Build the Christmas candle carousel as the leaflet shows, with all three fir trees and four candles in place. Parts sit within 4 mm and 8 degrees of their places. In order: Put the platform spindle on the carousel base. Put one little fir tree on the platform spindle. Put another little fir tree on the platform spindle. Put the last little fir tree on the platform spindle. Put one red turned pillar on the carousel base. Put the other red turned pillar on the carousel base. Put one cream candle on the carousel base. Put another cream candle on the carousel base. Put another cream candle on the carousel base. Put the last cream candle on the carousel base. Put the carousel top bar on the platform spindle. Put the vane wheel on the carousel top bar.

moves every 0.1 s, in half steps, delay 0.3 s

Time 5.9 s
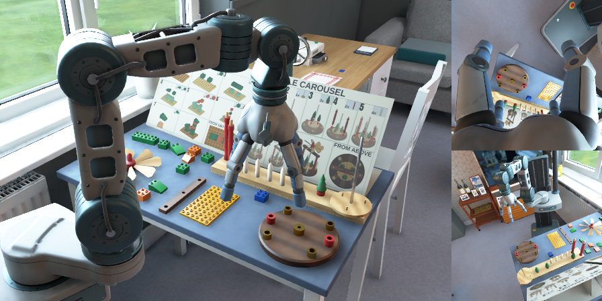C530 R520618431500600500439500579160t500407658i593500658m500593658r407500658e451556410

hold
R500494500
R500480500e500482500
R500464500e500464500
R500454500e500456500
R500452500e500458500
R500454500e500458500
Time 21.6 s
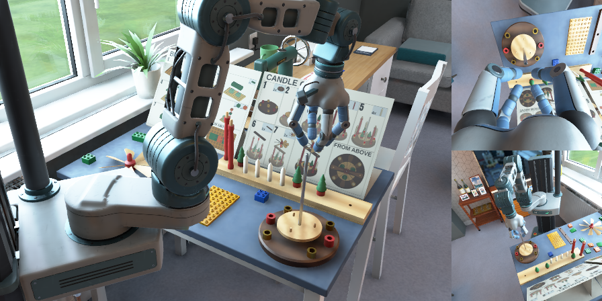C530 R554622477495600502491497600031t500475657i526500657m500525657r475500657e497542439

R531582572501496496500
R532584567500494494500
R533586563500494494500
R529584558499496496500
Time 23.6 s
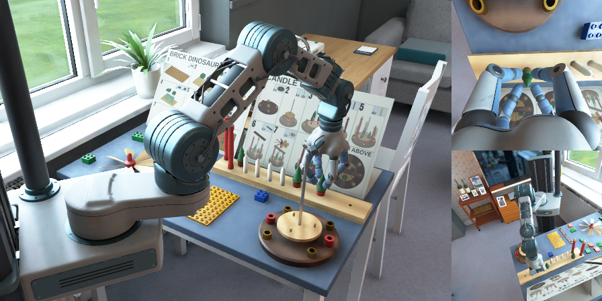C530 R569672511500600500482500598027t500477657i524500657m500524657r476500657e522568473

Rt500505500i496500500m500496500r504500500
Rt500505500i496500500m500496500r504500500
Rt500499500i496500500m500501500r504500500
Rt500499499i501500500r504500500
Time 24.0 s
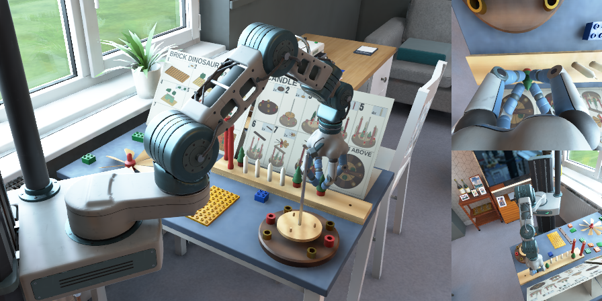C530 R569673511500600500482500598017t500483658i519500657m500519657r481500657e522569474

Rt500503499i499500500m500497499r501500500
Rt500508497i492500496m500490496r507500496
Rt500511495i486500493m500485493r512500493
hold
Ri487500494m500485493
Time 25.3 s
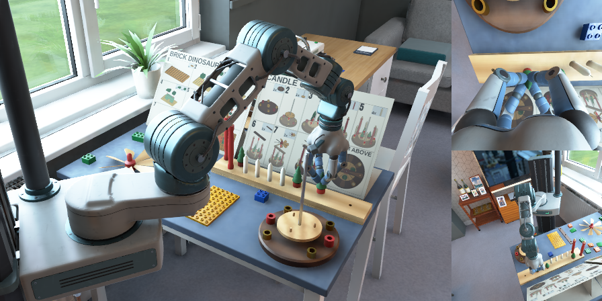C530 R569670511500600500481500598009t500489656i515500656m500517657r487500655e522567473

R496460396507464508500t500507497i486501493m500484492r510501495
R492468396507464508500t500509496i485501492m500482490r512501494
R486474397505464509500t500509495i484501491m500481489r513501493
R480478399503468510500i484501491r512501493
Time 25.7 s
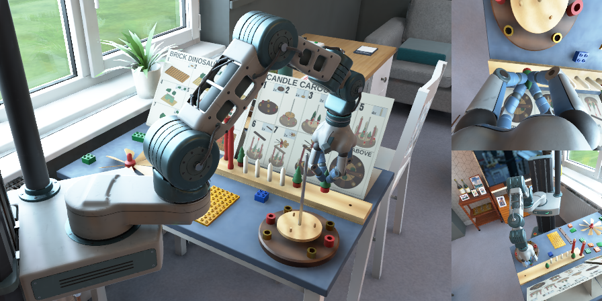C530 R569659495497600504463495593009t500488656i515500656m500517657r487500655e519560460

R469490417502476508500i484501491m500482490r512501493
R462504441502484506500i484501491r512501493
R468518466i484501491r512501494
R480526483499498503500i484501491r512501494
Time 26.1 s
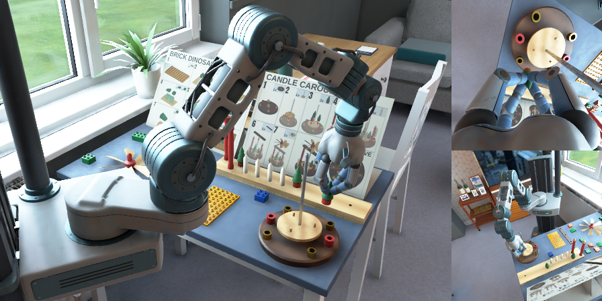C530 R565654474490599506442489581009t500489656i515500656m500517657r487500655e517554443

R492522494i484501491r512501494
R497514499i484502491m500481490r512502494
R500506500500500500500i484502491r512502494
R500504500i484502491r512502494
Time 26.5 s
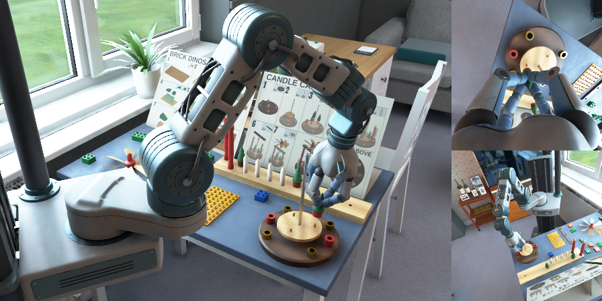C530 R559658467487599505438488577009t500489656i515500656m500517657r487500655e514552437

Ri484502492r511502494
Ri484502492r511502494
Ri484502492r511502494
Ri484502491r511502494
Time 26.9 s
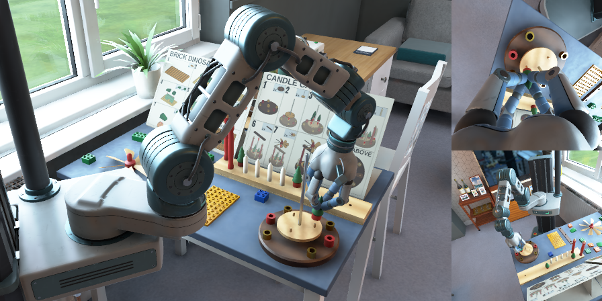C530 R559660467487599505438488577009t500489656i515500656m500517657r487500656e515553438

Ri484502491r511502494
R499502498i484502491r511502494
R499506496i484502491m500481489r511502494
R497508497i484502491r511502494
R497508497i484502491r511502494
R499508498t500509496i484503491r511503494
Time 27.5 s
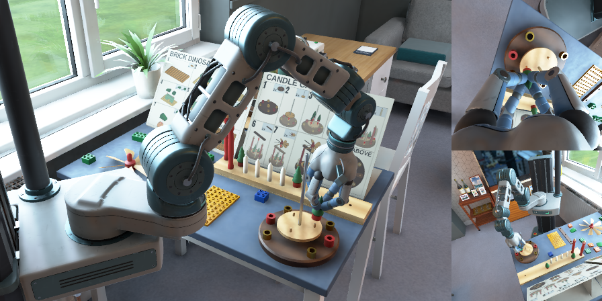C530 R559660467487599505438488577009t500489656i515500656m500517657r487500656e515553438

R499508498i484503491r511503494
R499508498i484503491r511503494
R500510500i484503491r511503494
R501510502i484503491r511503494
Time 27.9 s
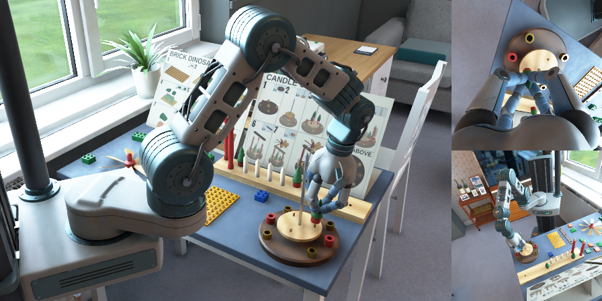C530 R558662466487599505438488577009t500489656i515500656m500517657r487500656e516553438

R501510504i484503491r511503494
R502510506i484503491m500480489r511503494
R502510506i484503491r511503494
Ri484503491r511503494
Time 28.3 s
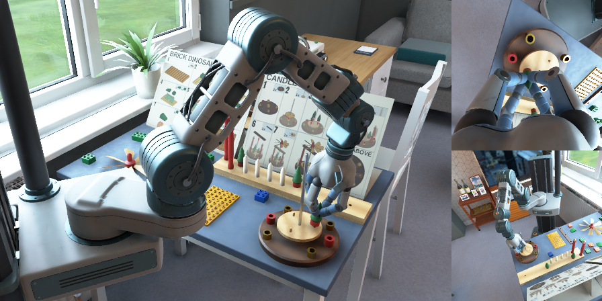C530 R558664466487599505438488577009t500489656i515500656m500517657r487500656e516554438

R500504500t500507497i487502493m500484492r509503496
Rt500503498i495501497m500494497r503501498
Rt500499500i501500500m500501500r499500500
Rt500497500i503500500m500503500r497500500
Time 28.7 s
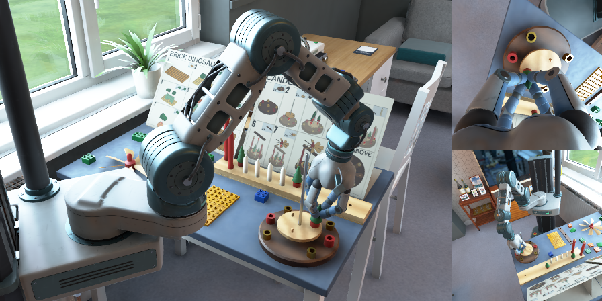C530 R559666467487599505438488577009t500489656i515500656m500517657r487500656e518555439

Rt500495500i505500500m500505500r495500500
Rt500491500i507500500m500506499r492500500
Rt500492501i505500501m500505500r494500501
Ri502500500m500501500
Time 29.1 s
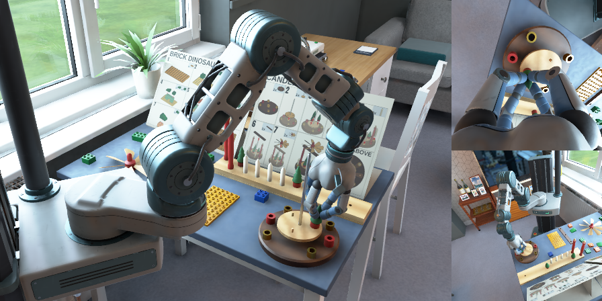C530 R559666467487599505438488577013t500487657i517500657m500519657r485500656e518555439

Rr498500501
Ri499500500
hold
hold
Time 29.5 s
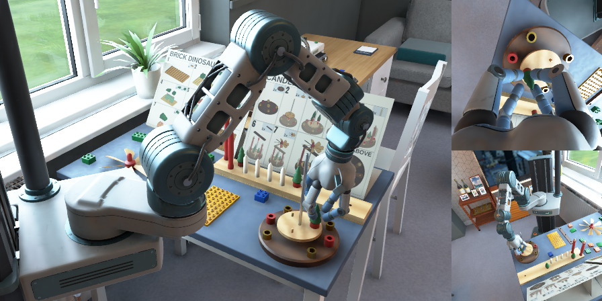C530 R559666467487599505438488577027t500478657i523500657m500524657r479500657e518555439

R498474501t500497500i503500500m500502500r497500500
R501450502
R511446509
R523456520
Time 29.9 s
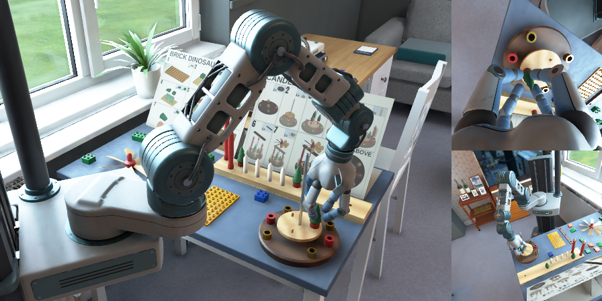C530 R559666467487599505438488577026t500478657i522500657m500523657r478500657e518555439

R533464538500500500500
R536472554499500498500
R524482576498500494500
R510490596496502493500
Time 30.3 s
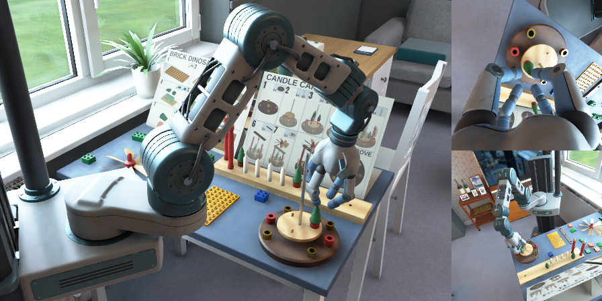C530 R561656469487599505438488577031t500475657i525500657m500525657r475500657e515552439

R492496606495502491500
R480504607496502489500
R470512604497502490500
R463518602498500492500
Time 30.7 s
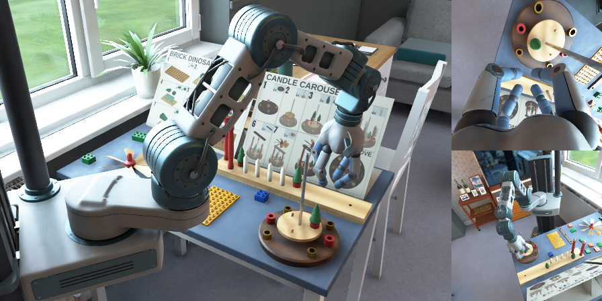C530 R566651484490599504438491578031t500475657i525500657m500525657r475500657e517555449

R460524597498500492500
R458530587498502494500
R468532563499502496500
R481532538
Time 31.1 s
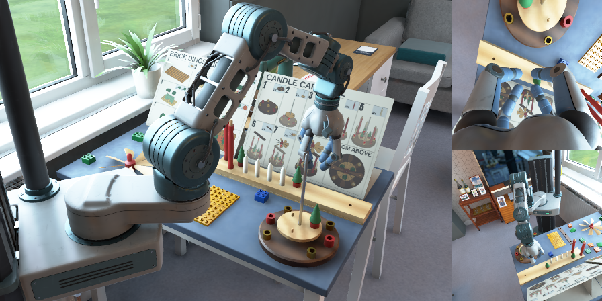C530 R561653507497600501438497579031t500475657i525500657m500525657r475500657e514557464

R492522515
R497510505
hold
hold
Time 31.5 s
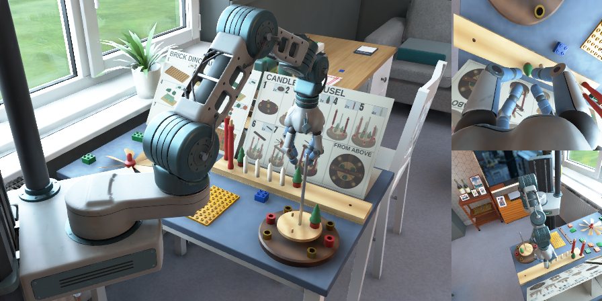C530 R554660521500600500439500579031t500475657i525500657m500525657r475500657e512560475

hold
R500524500
R501548502
R501554502499498498500
R500544500t500505500i496500500m500496500r504500500
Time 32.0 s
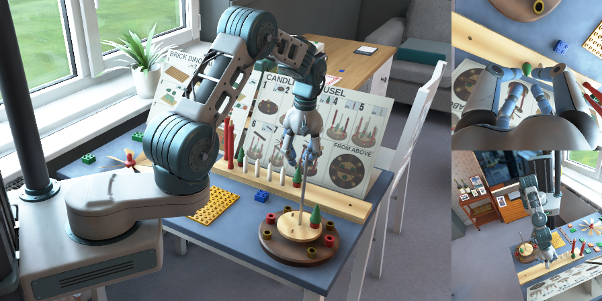C530 R554661522500600500439500579031t500475657i525500657m500525657r475500657e512561475

R498526501
R500512500t500505500i496500500m500496500r504500500
Rt500505500i496500500m500496500r504500500
Rt500505500i496500500m500496500r504500500
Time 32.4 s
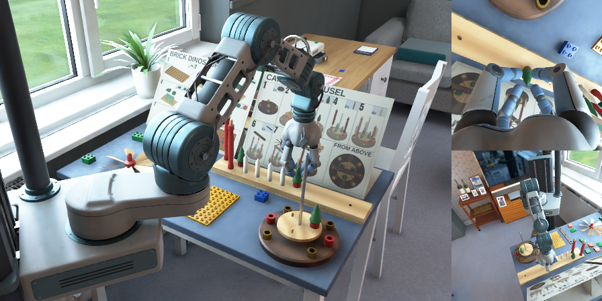C530 R554671522500600500438500579030t500476657i525500657m500524657r476500657e514565478

Rt500505500i496500500m500496500r504500500
Rt500505500i496500500m500496500r504500500
Rt500500499i495500500m500501500r504500500
Rt500499499i501500500m500501500r504500500
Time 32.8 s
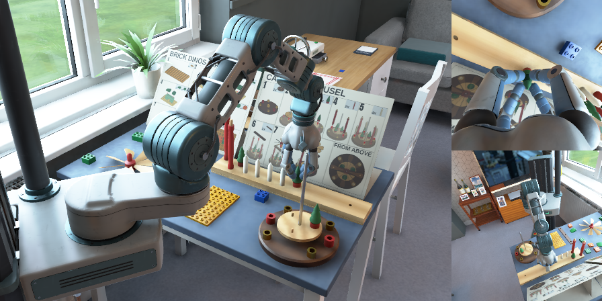C530 R554673522501600500438500579018t500483658i520500657m500519657r481500657e514566479

Rt500504498i497500498m500496498r503500498
Rt500509497i490500495m500488495r509500495
Rt500511496i485500493m500485493r512500493
Rt500509496i487500494
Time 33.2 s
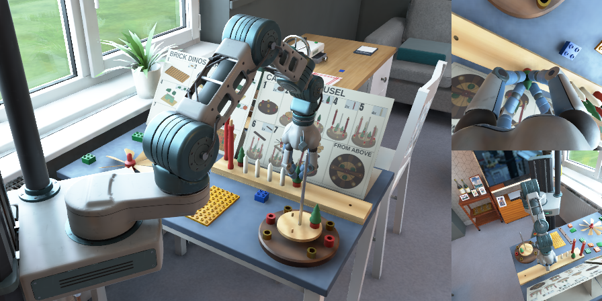C530 R554673522501600500439500579016t500484657i518500658m500519658r484500658e514565479

Rt500509496i487500494m500485493r512500494
Rt500509495i486500492m500483491r514500492
R500502500t500510494i484500491m500481490r515500491
R500492500r515500492
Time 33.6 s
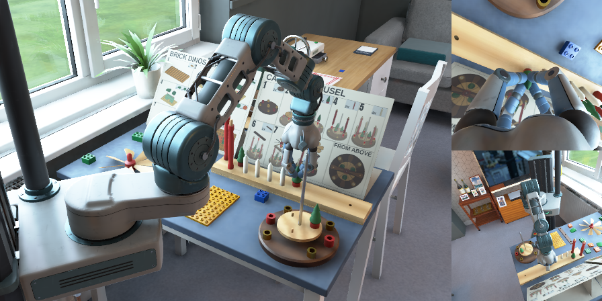C530 R554673522501600500438500579010t500488656i515500657m500517657r486500656e514565479

R499476498t500510495i485500492
R495448491502502499500t500506497i490500495m500487493r509500495
R488424483501504502500e478462459
R476416466501506502500t500507497m499486493r510501495
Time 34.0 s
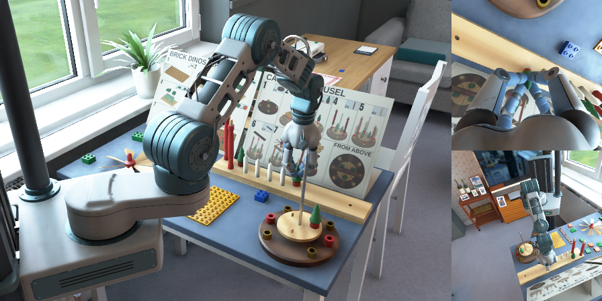C530 R554671522501600500438500579009t500488656i515500656m500517657r486500656e514565479

R465420450503508501500t500509496i487501494m499484492r512501494
R455432437503510501500t500510495i486501493m499482491r514501493
R450442428503512501500i485501492m499481490r515501492
R449452420503512501500t500510494i485501491m499481489r515501492
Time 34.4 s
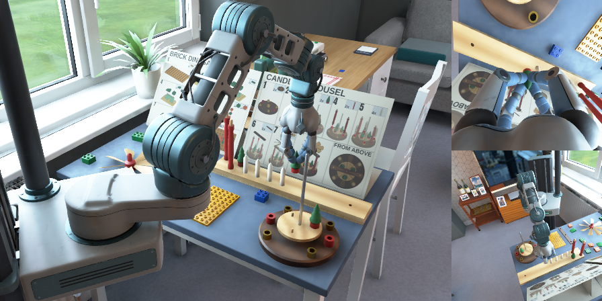C530 R550656517500600501441499581010t500488656i515500657m500517657r486500656e509557471

R450456417503514501500i485501491m499481489r514501492
R456458413501516502500
R463460409501516504500i485501492m499481490r514501492
R470464405503516503500i485501492m499481490r514501492
